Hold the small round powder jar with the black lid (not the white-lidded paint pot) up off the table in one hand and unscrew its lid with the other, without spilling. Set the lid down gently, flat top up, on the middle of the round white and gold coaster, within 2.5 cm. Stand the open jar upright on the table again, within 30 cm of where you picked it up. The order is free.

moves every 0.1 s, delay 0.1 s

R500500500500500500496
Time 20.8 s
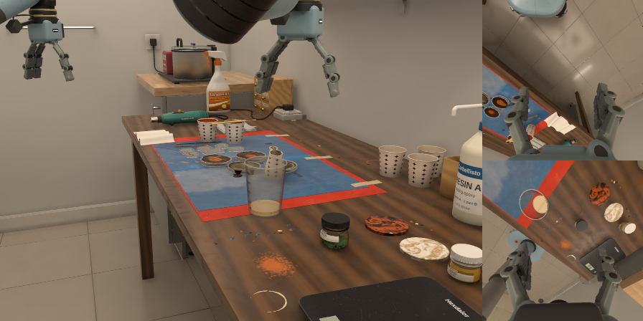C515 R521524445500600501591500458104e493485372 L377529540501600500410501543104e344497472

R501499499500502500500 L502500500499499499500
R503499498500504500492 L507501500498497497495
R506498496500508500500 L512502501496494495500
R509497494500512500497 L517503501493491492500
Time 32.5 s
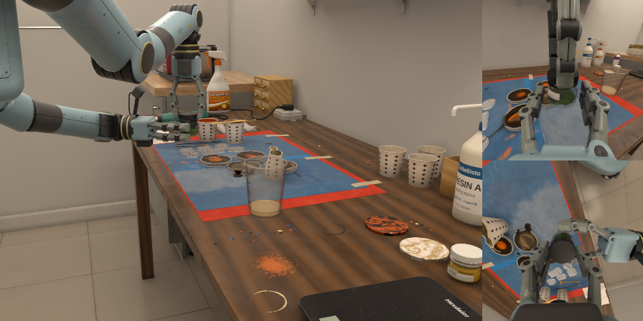C515 R463549532500600500400500502046e444508456 L466559531600500491491500400063e365528477

hold
L500500499500500500460
L500500499500500500460
L500499500500500500460
L500499500500500500460
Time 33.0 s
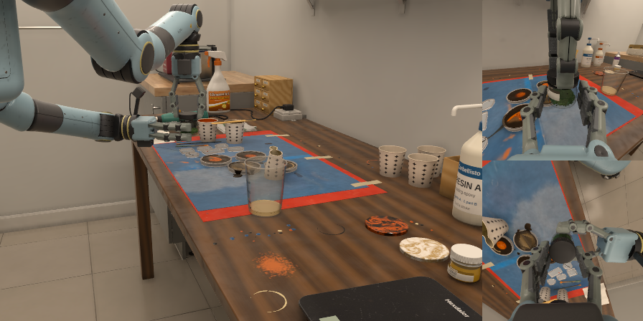C515 R463549532500600500400500502046e444507456 L466559530600500491491500400051e365527477

L500499500500500500490
L500499500500500500490
L499499500500500500490
hold
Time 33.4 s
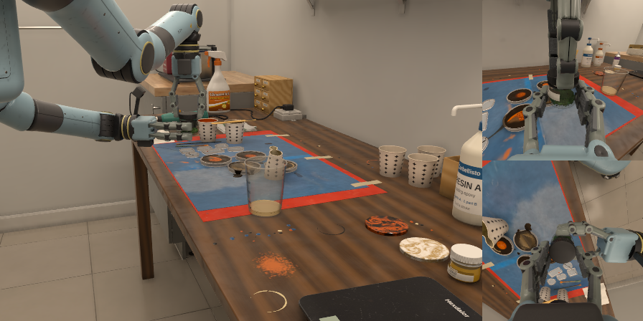C515 R463549532500600500400500502046e444507456 L466559531600500491491500400047e365527477

hold
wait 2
R500500499500490500500
R500500499500477500500
R500500499500462500500 L500500499
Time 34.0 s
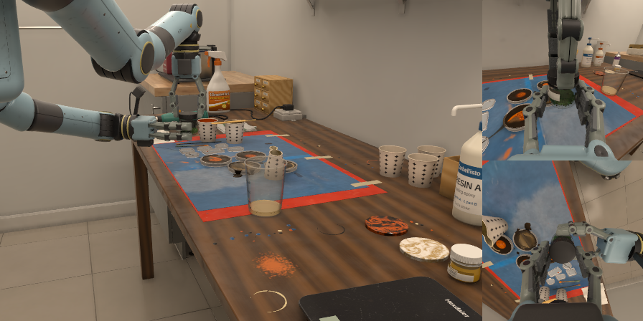C515 R463549532500600500400500497046e444507456 L466559531600500491491500400047e365527477

R499499499500451500500
R499499499500446501500
R499499499500446501500
R499499499500446501500
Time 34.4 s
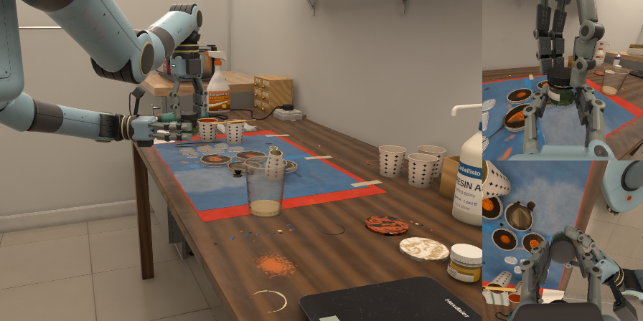C515 R463549532500600500422500437046e444508456 L466559531600500491491501400047e365527477

R499499499500446500500
R499499499500447501500
R499499499500447501500
R499499499500447501500
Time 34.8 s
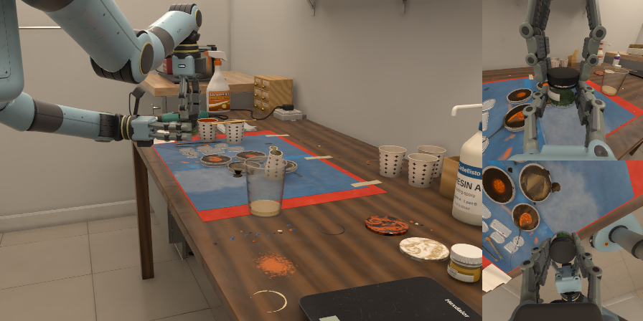C515 R463548531501600500490500400046e444508456 L465559531600500491491501400047e365527477

R499499499500447501500
R499499499500447501500
R499499499500446501500
R499499499500446501500
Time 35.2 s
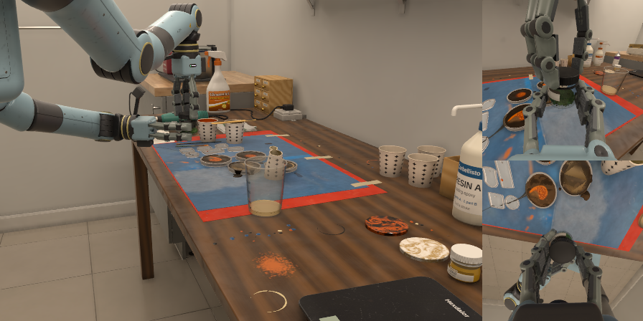C515 R463548531501600500563499423046e444508456 L465559531600500491491501400047e365527477

R499498499500447501500
R499498499500447501500
R499499498499447501500
R499499498499447501500
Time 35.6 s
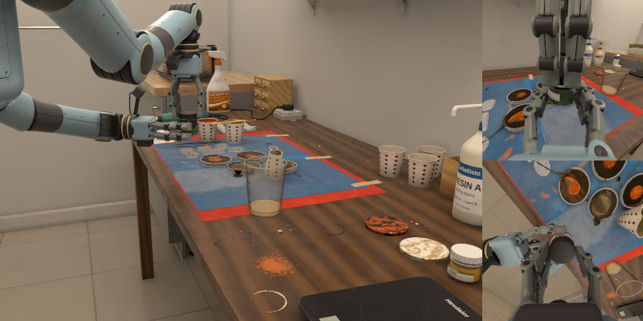C515 R463548531501600500598499481046e444508456 L466559531600500491491501400047e365527477

R499499499499446501500 L500499500
R500499499499446501500
R500499499499447501500
R500499499499447501500
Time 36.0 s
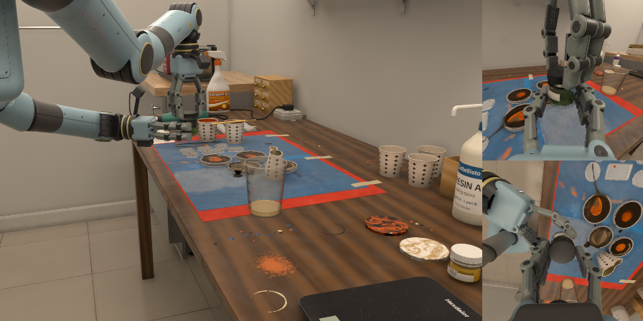C515 R463548531501600500576499565046e444508456 L465559530600500491491500400047e365527477

R500499499500447501500
R500499499500447501500
R500499499499448501500
R500499499499455500500
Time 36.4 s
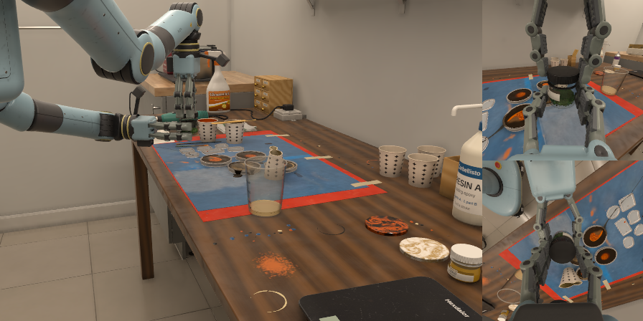C515 R464548532500600501518499598046e444508456 L466559530600500491491500400047e365527477

R500499499500466500500
R500496499500481500500
R500494499500493500500
R500494500
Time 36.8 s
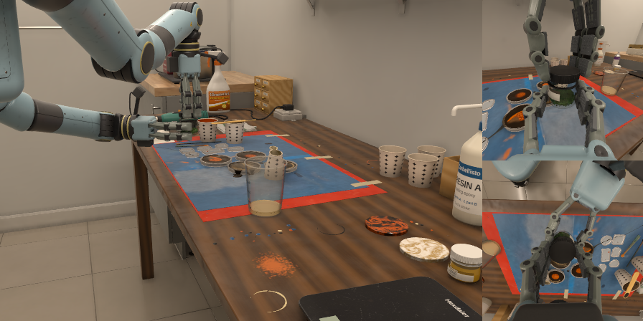C515 R463547531500600500459500591046e444507456 L466559530600500490490500400047e365527477

hold
hold
hold
R503493498500501500500
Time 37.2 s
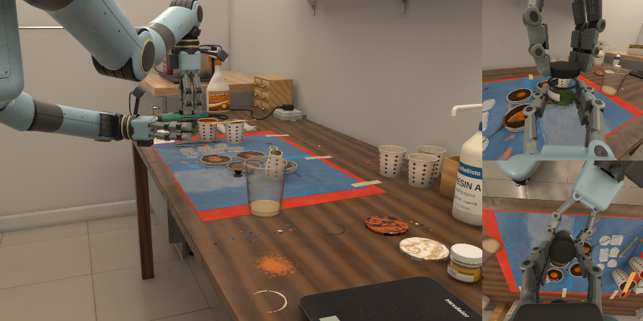C515 R464546532500600500458500591046e444507456 L466559531600500491491500400047e365527477

R508487496500503500500
R521488492501507500500
R535494487502510500500
R544500481503512500500
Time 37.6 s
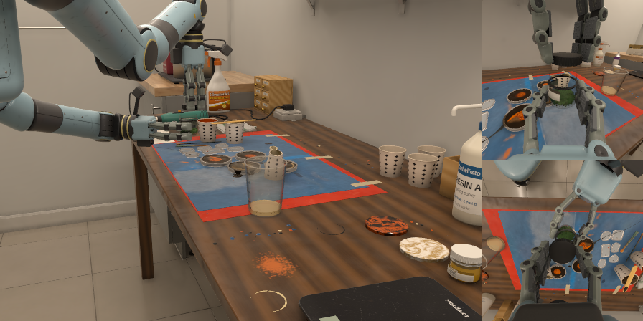C515 R468542530501600501463500593046e447507456 L465559531600500491491500400047e365527477

R548504477503514500500
R548507474501514500500
R547508472501513500500
R545510471500512500500
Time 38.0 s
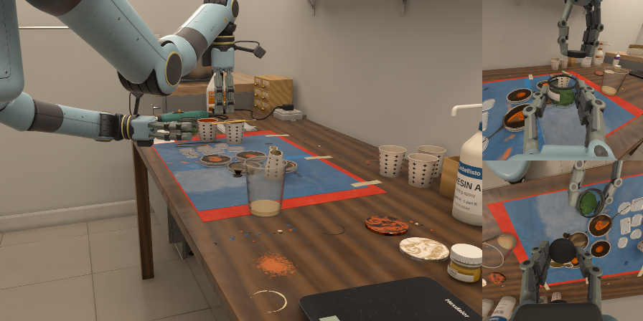C515 R488543521501600504481496598046e459513449 L466559531600500491491500400047e365527477

R544511469500512500500
R542512468499511500500
R541513466499511500500
R540513465498511501500
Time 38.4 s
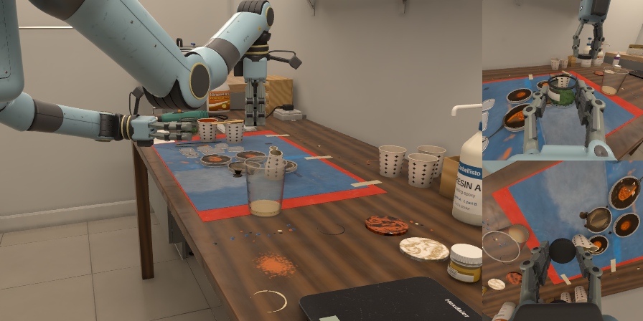C515 R506549507501600504499496600046e471518438 L466559531600500491491500400047e365527477

R539513464498510501500
R538512463498510500500
R537512461499511500500
R536510460499511500500
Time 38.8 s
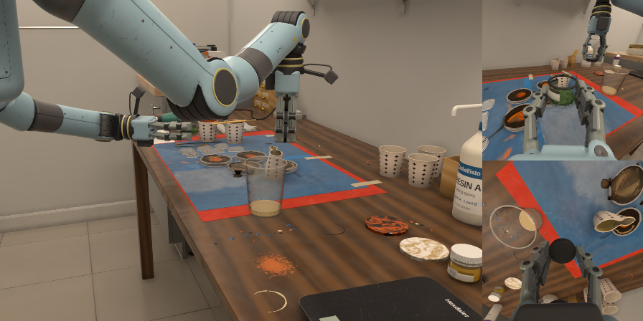C515 R523554492500600502515498599046e483520427 L466559531600500491491500400047e365527477

R536509460499510500500
R536508460498510500500
R535507459498511500500
R535507458499511499500
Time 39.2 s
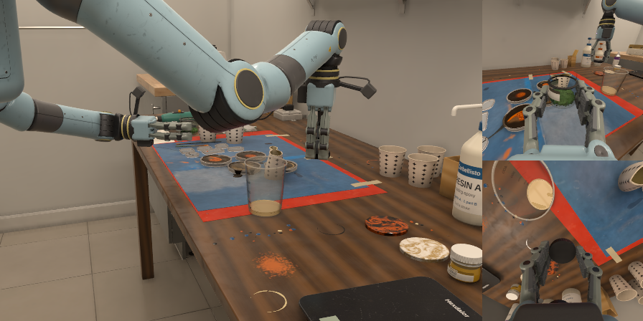C515 R537558477500600501528499596046e493520413 L466559531600500491491500400047e365527477

R535506458499511499500
R535507457499512499500
R534507458500512499500
R534508458500513500500
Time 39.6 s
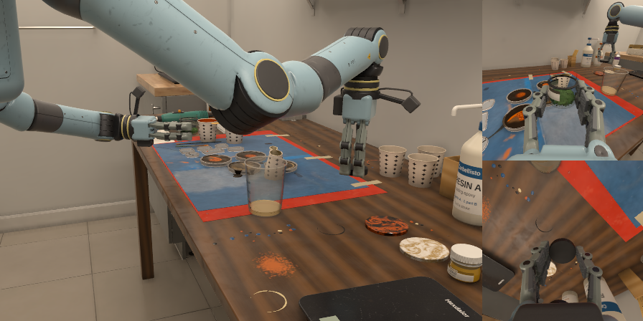C515 R554562457500600498546501589046e501517400 L466559531600500491491500400047e365527477

R533508458500513500500
R531508460500513499500
R528508463501512499500
R522509470501510499500
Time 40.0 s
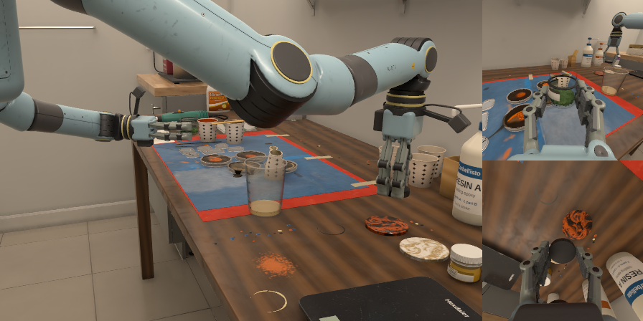C515 R568566439500600499562501578046e506512390 L466559531600500491491500400047e365527477

R516511476500507499500
R510510485500505499500
R505508492
R502505496
